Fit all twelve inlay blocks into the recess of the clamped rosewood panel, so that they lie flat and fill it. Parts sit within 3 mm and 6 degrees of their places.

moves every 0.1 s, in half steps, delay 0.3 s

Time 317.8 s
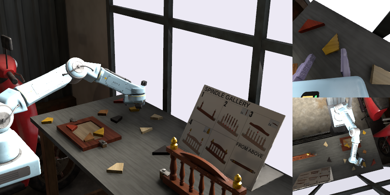C521 R490698734508562578599500489072e418628669

Re519486473
R503500499500502500500e519488475
Re513492484
R500500500
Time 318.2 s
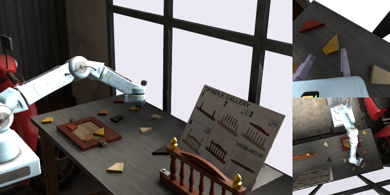C521 R490698734508562578599501489072e423625664

hold
hold
R493518523502500501494
R486536544
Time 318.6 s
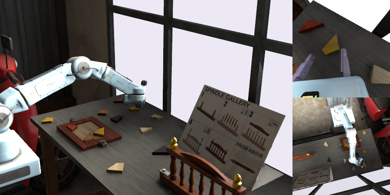C521 R490698734509562578599501488072e424624662

R488542540
R496528520
R500516504
R499508502
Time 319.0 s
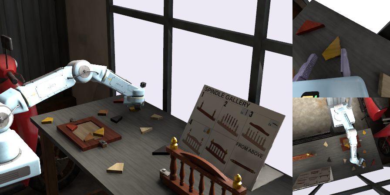C521 R488704741508562578599501489066e424631665

R498502499
R498502499500500500487
hold
hold
